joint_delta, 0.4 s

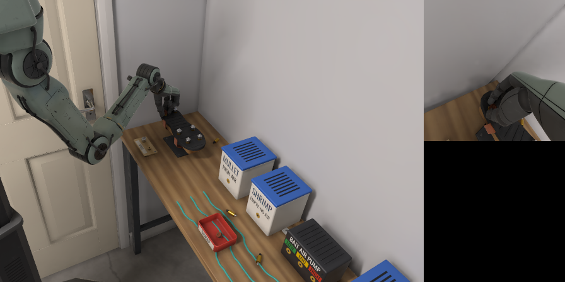R joints -9 19 97 -2 -79 3, 685 104 119, 0 -1 -100, 100 9 0, 11, tips 20 42 150, 31 72 150, 8 73 150, -13 48 79. Torso joints 749. Base. Camera -297 -788 1014, 66 43 -62, 60 -79 9

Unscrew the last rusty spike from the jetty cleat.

R568536443717470168489t502526490i498487496m499488495r500500494 B500500500
